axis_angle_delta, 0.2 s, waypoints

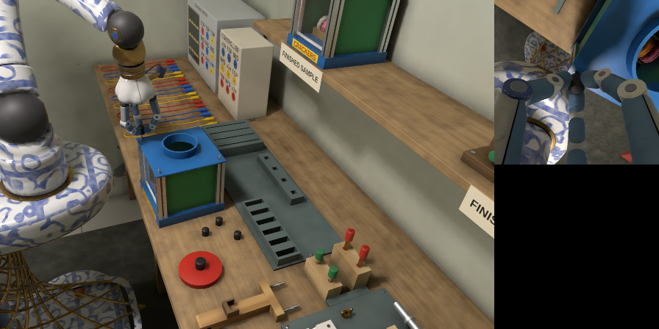R 313 10 191, 6 7 -100, 8 -100 -6, 12, tips 0 -14 146, 12 6 146, -12 7 146. Base. Camera 168 -888 737, 36 72 -59, 91 -40 7

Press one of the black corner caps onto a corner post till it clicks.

position: 0.0 0.0 -0.5; rotation: 0.79 -0.61 0.01 0.7; gripper: 0.0; thumb: 0.0 1.7 -0.9; index: -1.9 -1.2 -1.3; middle: 2.0 -1.1 -1.3
base: 0.0 0.0 0.0
